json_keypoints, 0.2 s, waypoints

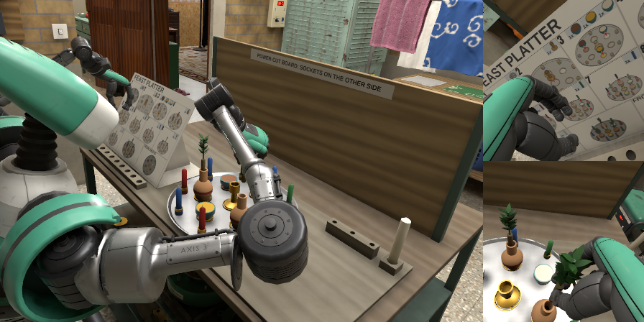R 530 -90 221, 15 32 -93, 91 -42 0, 6, tips 15 34 124, 24 55 125, 7 55 125, -10 41 60, -21 40 55. L 449 460 210, -1 1 -100, -99 -12 1, 25, tips 15 -27 124, 23 -67 126, 7 -67 125, -10 -40 66, -22 -39 60. Base. Camera -29 -672 620, 61 65 -45, 75 -65 7
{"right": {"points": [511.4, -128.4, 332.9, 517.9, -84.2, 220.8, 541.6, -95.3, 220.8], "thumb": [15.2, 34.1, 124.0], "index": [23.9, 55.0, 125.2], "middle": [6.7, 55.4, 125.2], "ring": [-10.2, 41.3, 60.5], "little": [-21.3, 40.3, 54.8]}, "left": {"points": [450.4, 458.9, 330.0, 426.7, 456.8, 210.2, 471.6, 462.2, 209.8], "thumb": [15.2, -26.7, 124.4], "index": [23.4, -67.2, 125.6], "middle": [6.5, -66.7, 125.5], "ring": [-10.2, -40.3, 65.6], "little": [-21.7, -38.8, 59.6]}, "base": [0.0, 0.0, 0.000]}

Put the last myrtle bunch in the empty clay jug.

{"right": {"points": [511.5, -130.3, 313.2, 520.4, -86.0, 201.6, 538.5, -94.5, 201.4], "thumb": [15.5, 38.0, 123.1], "index": [23.1, 53.5, 124.4], "middle": [6.5, 53.3, 124.2], "ring": [-10.0, 41.1, 60.6], "little": [-20.9, 39.7, 54.9]}, "left": {"points": [450.4, 458.9, 330.2, 426.5, 456.8, 210.4, 471.8, 462.2, 210.0], "thumb": [15.4, -26.8, 124.4], "index": [23.8, -67.4, 125.6], "middle": [6.6, -66.7, 125.5], "ring": [-10.3, -40.3, 65.7], "little": [-21.3, -39.3, 59.2]}, "base": [0.0, -0.1, 0.000]}
